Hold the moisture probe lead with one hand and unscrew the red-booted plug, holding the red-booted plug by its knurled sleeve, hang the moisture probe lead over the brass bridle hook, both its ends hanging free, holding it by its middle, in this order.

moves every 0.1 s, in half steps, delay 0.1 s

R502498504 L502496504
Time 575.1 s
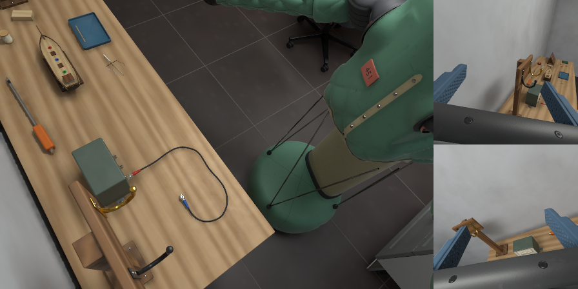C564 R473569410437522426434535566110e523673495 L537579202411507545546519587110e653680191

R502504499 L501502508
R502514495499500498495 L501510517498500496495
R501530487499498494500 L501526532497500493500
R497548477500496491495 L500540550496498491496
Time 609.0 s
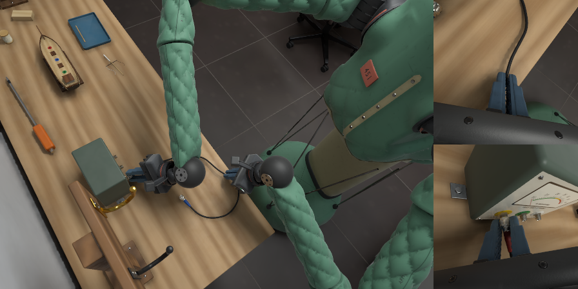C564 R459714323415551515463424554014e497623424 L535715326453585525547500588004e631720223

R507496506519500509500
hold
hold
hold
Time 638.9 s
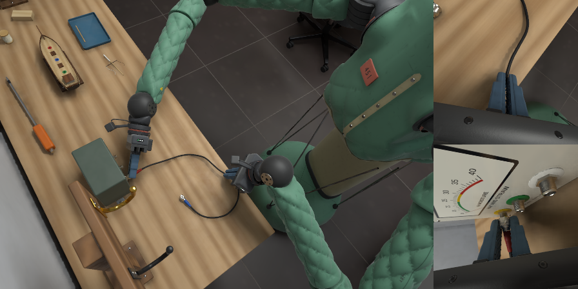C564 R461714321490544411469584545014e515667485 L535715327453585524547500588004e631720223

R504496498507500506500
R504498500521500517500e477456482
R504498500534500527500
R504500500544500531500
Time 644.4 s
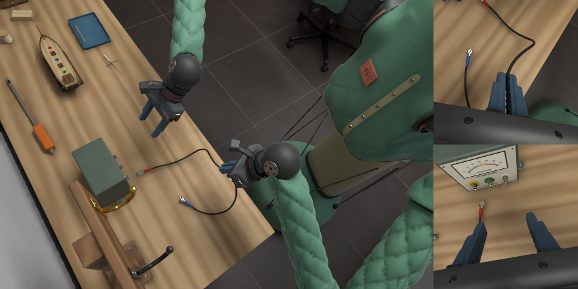C564 R472689355453581466441500581059e514623497 L528685320451585520555512582004e610706219

R502478525 L480402480492508506500
R500488511 L480402480491510504500
L480400478489510505500
L480402478490508507500e452442499
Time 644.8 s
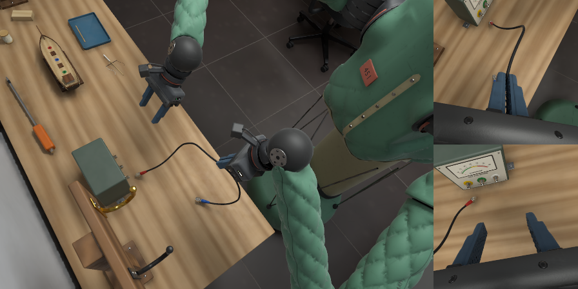C564 R472684361453582466441500581059e517621503 L523664316448584518560521577004e596692217

L476400476490510507500e458434494
L474404474490510507500e474398466
L467406471490510507500e492362438
L465414465490510507500e508362438
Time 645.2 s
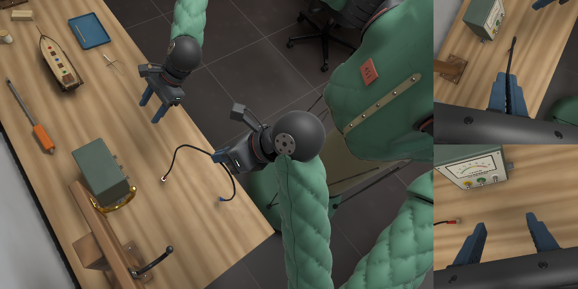C564 R472684361453582466441500581059e517621503 L517643311446583515564530571004e587674213

L463424461491510508500e512402458
L458436459491510508500e504450483
L455444457490510507500
L451450454490510507500
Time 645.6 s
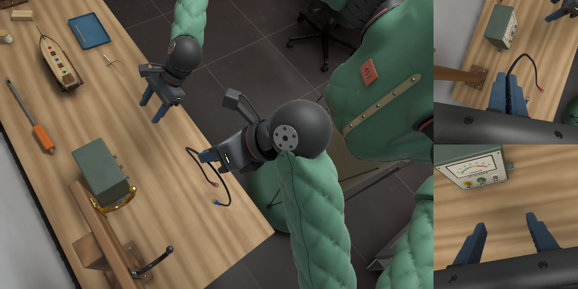C564 R472684361453582466441500581059e518621503 L508627304443581513568538563004e588652204

L451456454490510507500
L452460456492508506500
L458464459492506506500
L466470467492506506500
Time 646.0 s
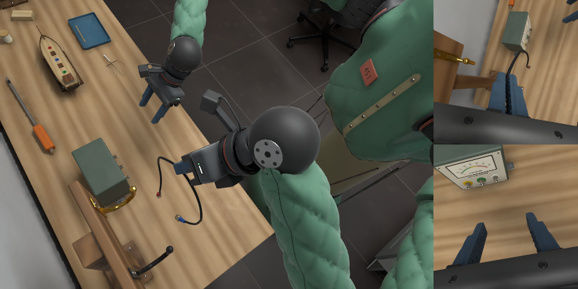C564 R472684361453582466441500581059e517621503 L497618294441580511570545555004e588646203

R503496501 L474476474493506505500
L482482484
L489488490499502503500
hold
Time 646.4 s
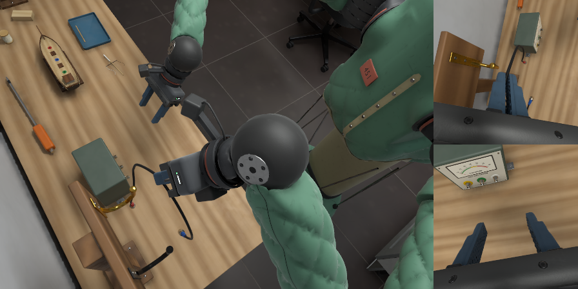C564 R472684361453582466441500581059e518621503 L491613288439578510571549550004e588643202

L502496499
hold
hold
hold
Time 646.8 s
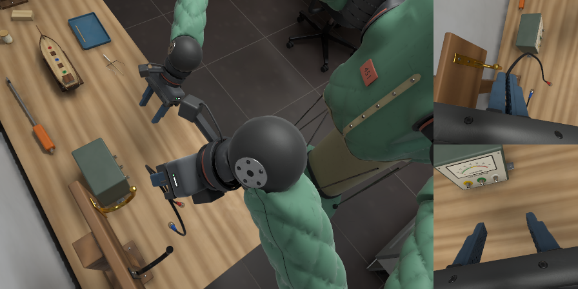C564 R472684361453582466441500581059e518621503 L490613287438578510571550550004e588643202

hold
hold
L504496500
hold
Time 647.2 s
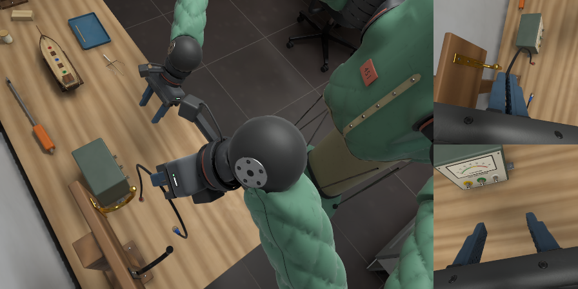C564 R472684361453582466441500581059e518621503 L490613287438578510571550550004e588643202

hold
hold
hold
L497498497
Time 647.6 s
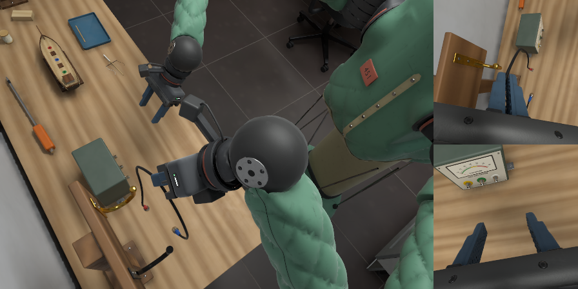C564 R472684361453582466441500581059e518621503 L490613287438578510571550550004e588643202

L490498493
L481498487
L472498477
L464498472
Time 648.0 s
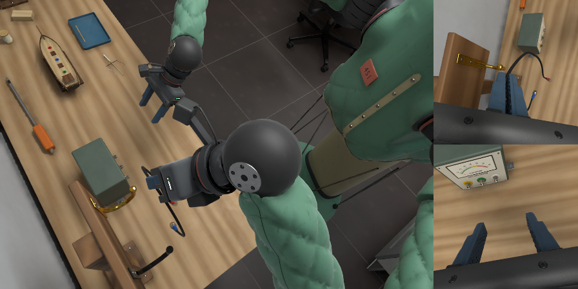C564 R472684361453582466441500581059e518621503 L487613285438578510571550550004e588643202

L460498469498500501500
L463504470
L470514476
L481526487
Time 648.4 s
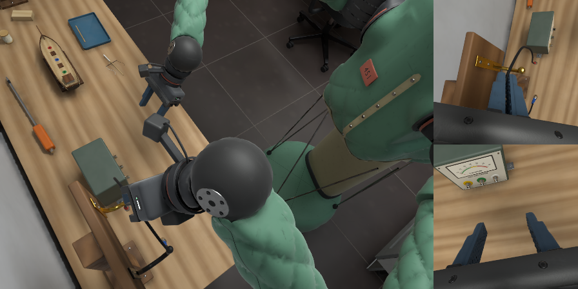C564 R472684361453582466441500581059e518621503 L479614279438578510571550549004e587643203

L493532494
L501534497
L502536499
L503534501
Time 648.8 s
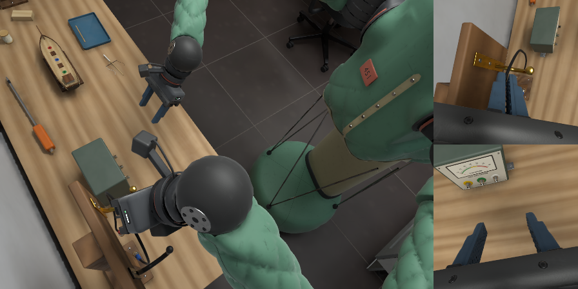C564 R472684361453582466441500581059e518621503 L476621277438578510571550549004e589647202

L503526501
L502516499
L503510501
hold
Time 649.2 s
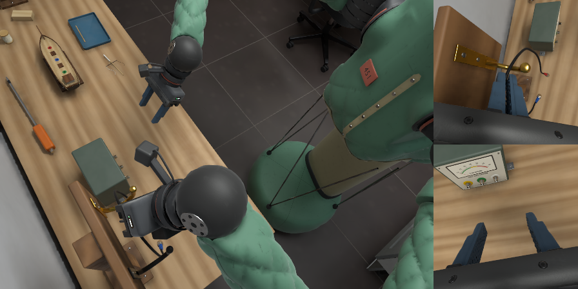C564 R472684361453582466441500581059e518621503 L476627277438578510571550549004e591650202

L503498501
hold
hold
L503498501500500500512
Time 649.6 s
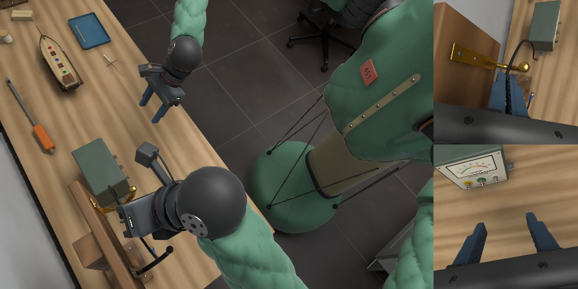C564 R472684361453582466441500581059e518621503 L476628277438578510571550549004e591650202

hold
hold
hold
hold
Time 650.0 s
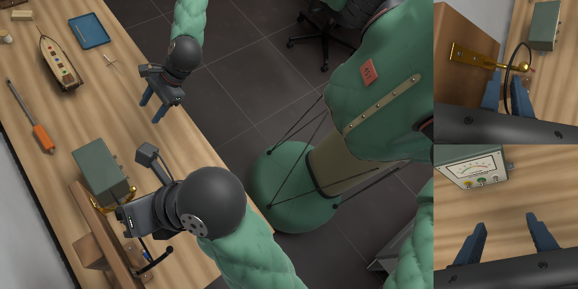C564 R472684361453582466441500581059e518621503 L476628277438578510571550549016e592650202

L506492499
L511488500
L519476498
L527464497500500500508
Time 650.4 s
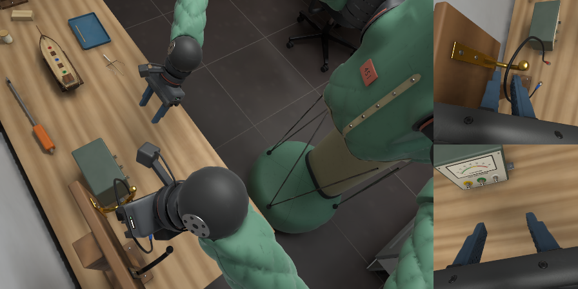C564 R472684361453582466441500581059e518621503 L476627276438578510571550549016e592650201

L540458498
L552460503500500500520
L569466509
L586472517500500500512
